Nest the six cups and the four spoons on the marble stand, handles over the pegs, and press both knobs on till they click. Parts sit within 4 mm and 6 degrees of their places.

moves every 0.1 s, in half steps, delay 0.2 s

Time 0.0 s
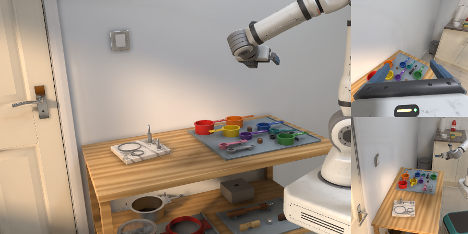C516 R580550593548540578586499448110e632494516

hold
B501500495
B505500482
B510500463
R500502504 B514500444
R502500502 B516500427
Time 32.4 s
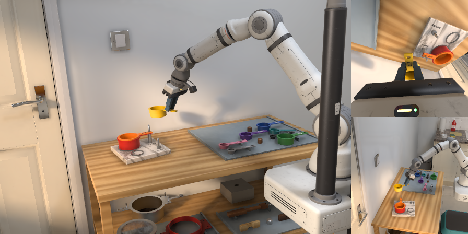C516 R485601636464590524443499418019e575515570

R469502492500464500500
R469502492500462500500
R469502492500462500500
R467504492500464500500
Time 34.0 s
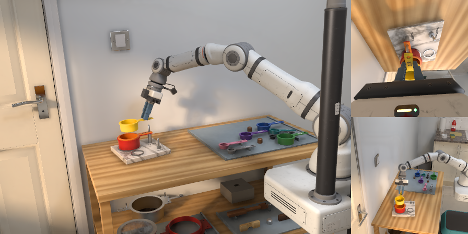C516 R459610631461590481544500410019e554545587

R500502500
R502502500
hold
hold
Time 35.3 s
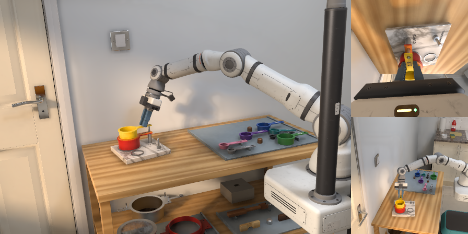C516 R458616631461590480546500411019e553548587

R500518500
R502510500500500498512
R502504500
hold
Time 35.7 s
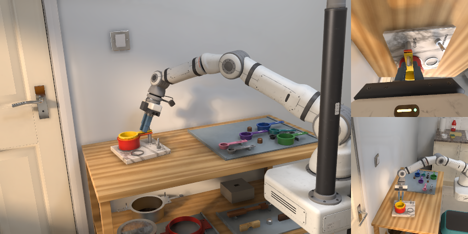C516 R458621630461590480546500411019e552549588

hold
R500496500
R502476498
R510454499500500500505
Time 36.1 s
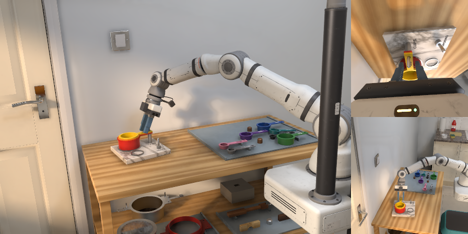C516 R458622631462590480546499411031e552550588

R536444498
R565448497
R587456496500502500500
R599468495
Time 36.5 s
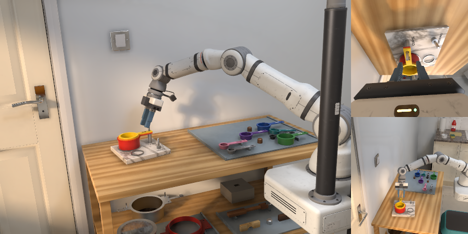C516 R463613630462590480546499411036e558539586

R603480496500502498500
R605486496500502498500
R605490496500502498500
R605492496500502498500
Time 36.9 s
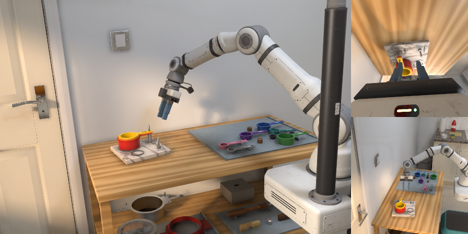C516 R485607630462590481545500411036e573522581

R605496496498502498500
R605498496498504498500
R607500496
R607500496500502498500
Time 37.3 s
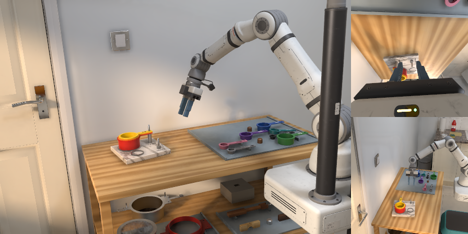C516 R508606629462590481543500410036e587512577

R605502496
R605504494500502498500
R605504496500502498500
R607504496500502498500
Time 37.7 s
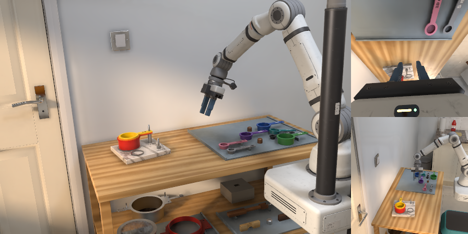C516 R531606628462591482541500409036e599505572

R607506496500502498500
R605506496500502498500
R605508496500502498500
R605510496500502498500
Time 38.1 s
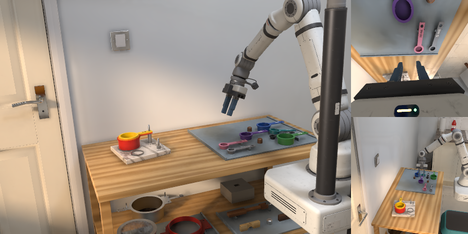C516 R557607627461591484539500408036e609501568

R607510496500504498500
R607510496
R605512496500502498500
R605516498
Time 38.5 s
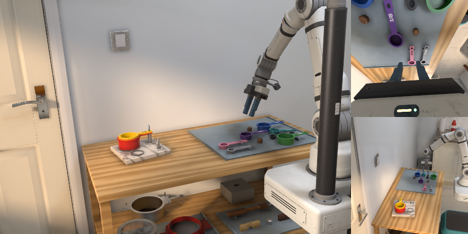C516 R577609626461591485537500407036e617499564

R605518498500502498500
R605520498
R605524498500502498500
R601530497
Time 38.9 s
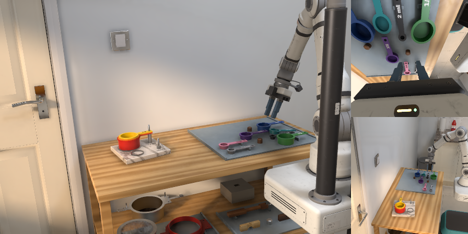C516 R603613626461591486535501406036e624499565

R591538496498502498500
R579544497
R554546500500502498500
R530544501
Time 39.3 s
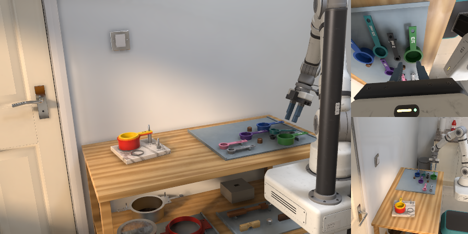C516 R622621625461591486534500406036e632501570

R512530499
R504514500
R500504500
R500502500
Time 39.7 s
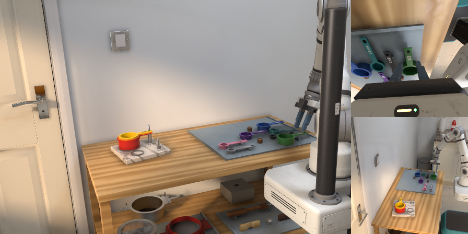C516 R626628625462591487533500406036e634503575

hold
hold
hold
R500510502
R500520502500500498493
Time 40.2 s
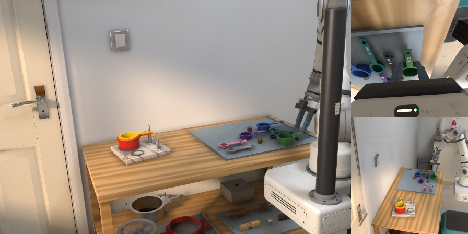C516 R626628625462592487533500406036e634504575

R498520500
R498514498
R500508500
hold
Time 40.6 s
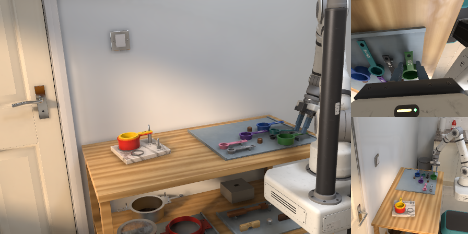C516 R626632625463592487533500406029e635505578

hold
R500498498500500500482
hold
hold
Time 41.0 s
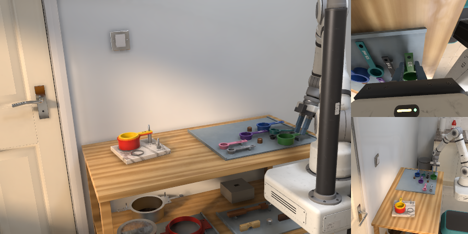C516 R626632625463592487533500406025e635505578

hold
R500500500
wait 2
R498476500
R490452501
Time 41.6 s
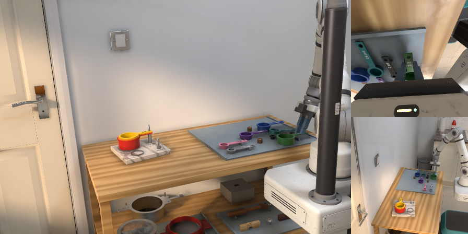C516 R626632625463592487533500406019e635505578

R466438502
R441438503
R421444505500498500500
R409452504500496502500
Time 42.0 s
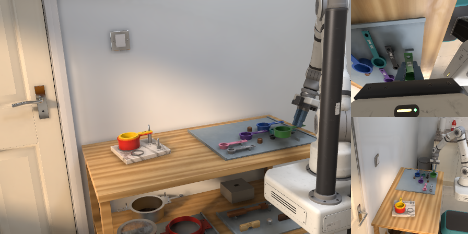C516 R619621625463592487533500406019e630501569

R401462505
R399470507500498502500
R397476504
R397480504500498502500
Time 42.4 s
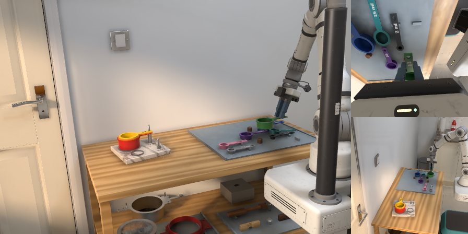C516 R595611626464592486536500407019e623498564

R395482506500498502500
R395484506500498502500
R395488506
R395490506502498502500
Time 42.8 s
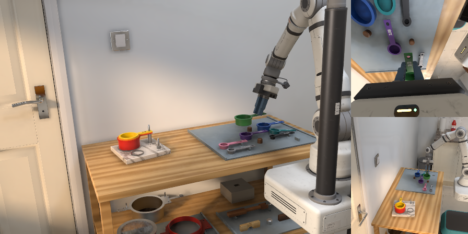C516 R573607627464592485537499407019e616499564

R393492506500496502500
R393492504
R395494506500498500500
R395494506
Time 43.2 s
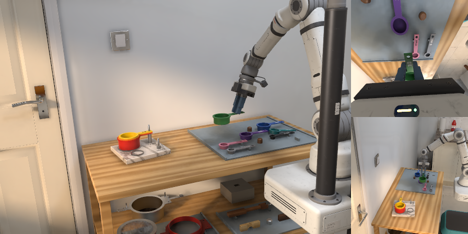C516 R550605627464592484539499408019e607501567

R393494506500498502500
R395496506500496502500
R395498506
R395498506500498502500
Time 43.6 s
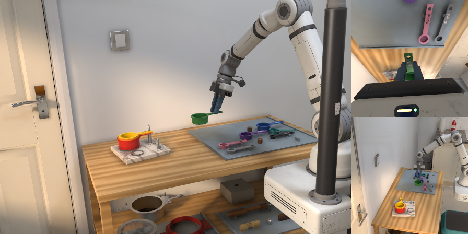C516 R530604628465592483541499409019e597505572

R393498506
R395500504502498502500
R395500504
R395500506500498502500
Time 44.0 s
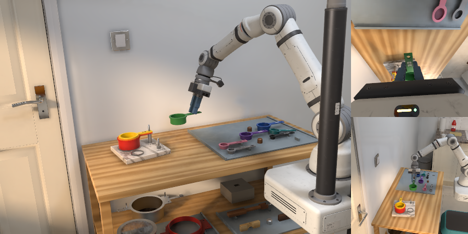C516 R507604629465592483543499410019e584513577

R395504506500496502500
R395506506
R395508504500498502500
R397510504
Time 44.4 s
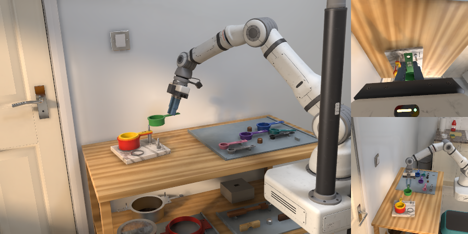C516 R481604630465592482545500411019e570524581

R405516505500498500500
R417520503
R439528501500498502500
R462532502
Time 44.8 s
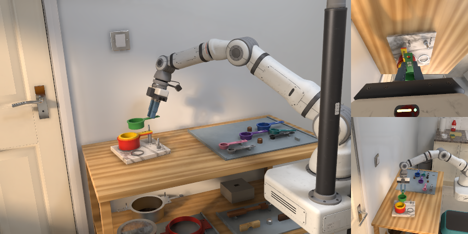C516 R463607631466592481546499411019e556542586

R482524502
R496512502
R500502500
R502500500
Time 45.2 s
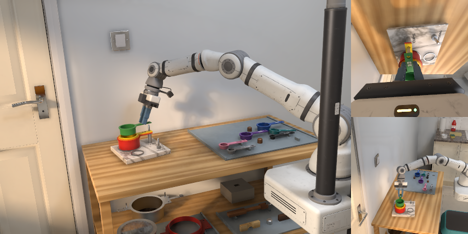C516 R458613631465592481547499412019e552549587

hold
hold
hold
hold
R500502498
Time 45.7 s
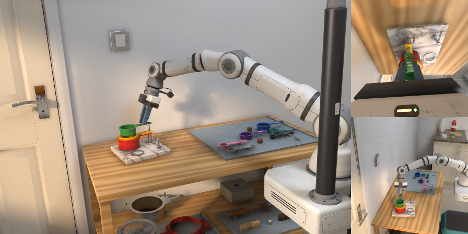C516 R458613631465592481547499412019e552549587

R500504498
R500508498
R500512500
R500518500
R500522500
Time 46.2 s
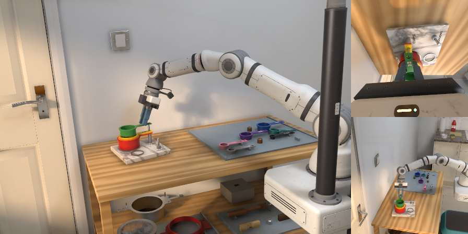C516 R458614630465592481547499412019e552549587

R500522500
R500522500
R502518498
R502510498500500500512
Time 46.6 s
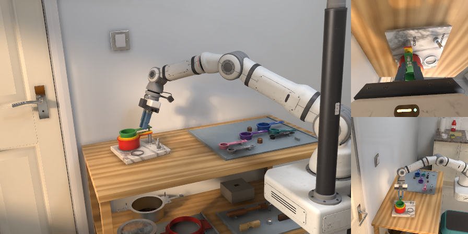C516 R458619631465592481547499412019e551550587

R500502500
hold
hold
R500496500
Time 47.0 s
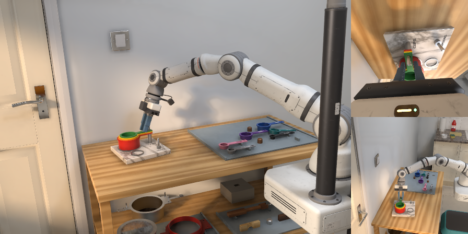C516 R458621630465592481547499412031e551550587

R504478500
R514458504500502500505
R543452511
R573460516500502500500
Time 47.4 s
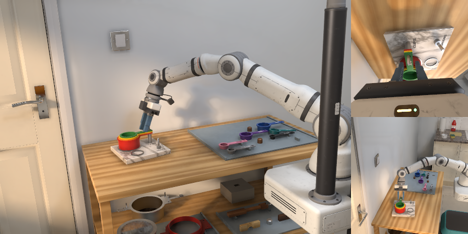C516 R458618631465592481547499411035e553548587

R592472521
R600482524500502500500
R602490526500502500500
R604492526500502500500
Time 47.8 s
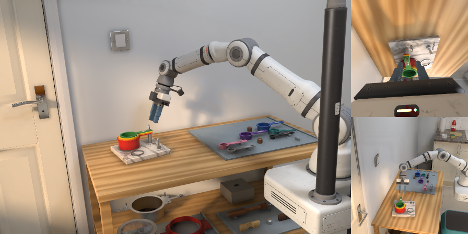C516 R475611635464592482545500411036e565533586

R604496524498502500500
R602498524498504500500
R602500526
R604500524500502500500
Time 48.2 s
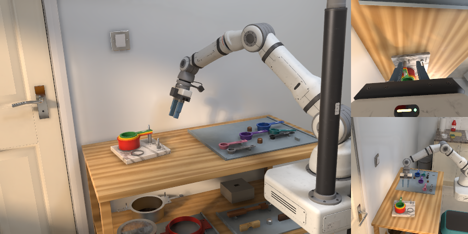C516 R497609640463591482543500410036e578523587

R604502524500502500500
R602502524
R602504526500502498500
R602506526500504500500
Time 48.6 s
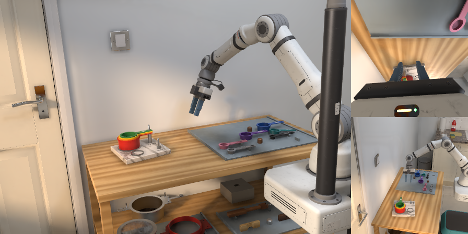C516 R522610647462591483541500409036e589517587

R604506524500504500500
R604506524
R602506524500502500500
R602508524500504500500
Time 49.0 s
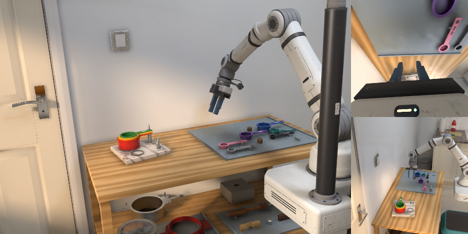C516 R542611652461591484539500408036e600513588

R602508524
R602508524498502500500
R602512526498502500500
R602514526500504500500
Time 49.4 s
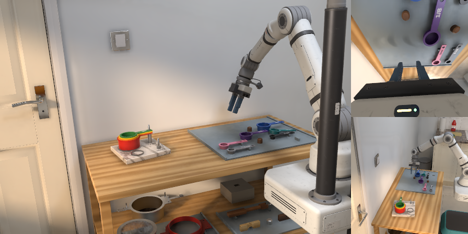C516 R564613657461591485537500407036e609513590

R602514524
R602516524500502500500
R602520524500502500500
R598524523500504500500
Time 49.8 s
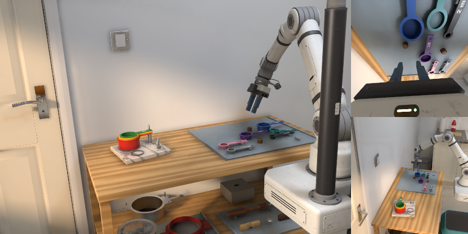C516 R586616663460590485535500406036e619515595

R590528522
R578532519
R557538513
R535538508500502498500
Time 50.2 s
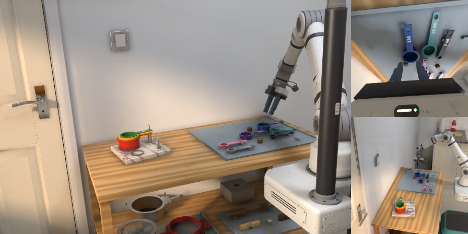C516 R607621668459590486533500406036e628519600

R516528502
R504512500500500500500
R498504500
R498502500
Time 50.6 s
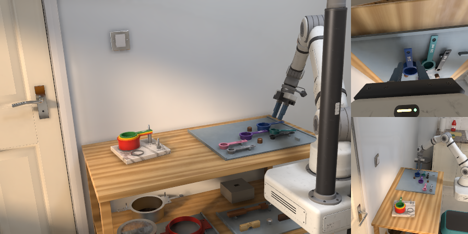C516 R614628670459590486532500405036e630522603

hold
hold
hold
R500508500
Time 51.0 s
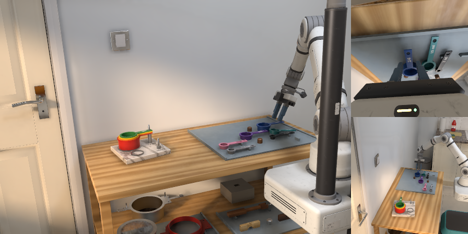C516 R613628670459590486533500405036e630522603

R500518500500500500493
R500518500
R500512500
R500506498
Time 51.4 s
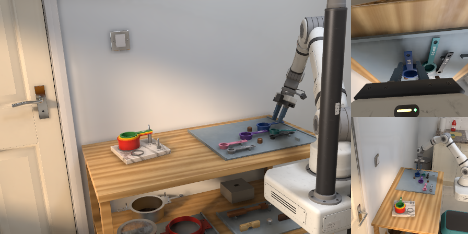C516 R613631670459590486533500405029e630524604

hold
R500500500
R500500500500500500482
hold
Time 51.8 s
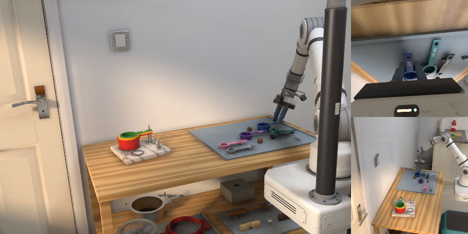C516 R613632670459590486533500405029e631524605

hold
hold
hold
hold
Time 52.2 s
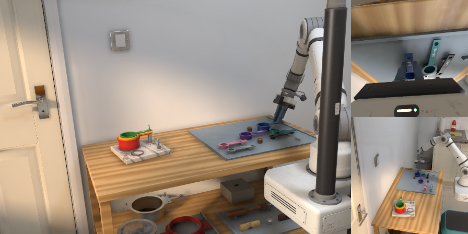C516 R613632670459590486533500405019e630524605

R498474500
R494446499
R476426495
R457420489
R435424485500498500500
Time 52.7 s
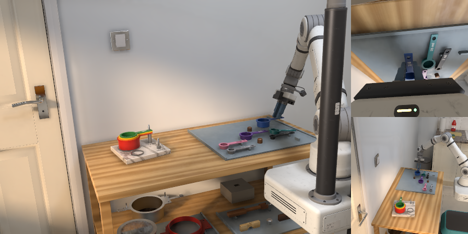C516 R611623669459590486533500405019e629520600

R418434481
R406448477500498500500
R400458476500496500500
R396468476
